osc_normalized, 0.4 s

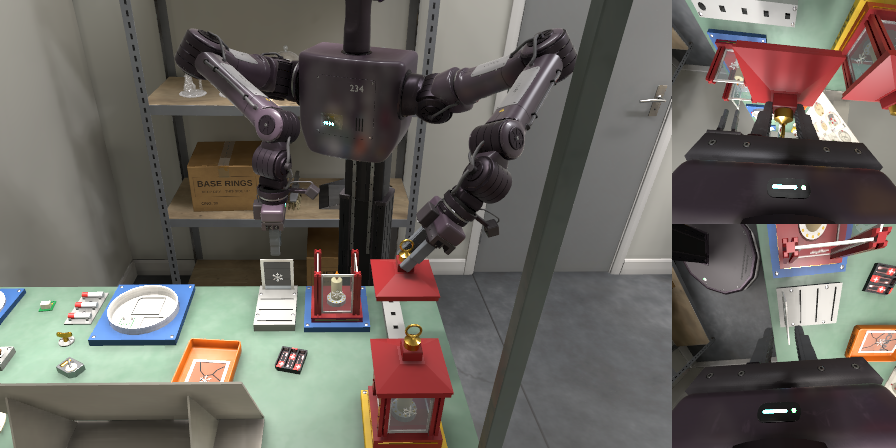R 478 -32 1046, 0 0 -100, 92 39 0, 30. L 547 287 1139, 23 -56 -80, 92 39 0, 31. Base. Camera 1329 441 1676, -80 -31 -51, -37 93 2

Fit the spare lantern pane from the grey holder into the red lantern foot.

[-0.001, 0.001, -0.163, 0.000, 0.000, 0.000, 0.45, 0.000, 0.000, 0.000, 0.000, 0.000, 0.000, 0.99, 0.000, 0.000, 0.000]
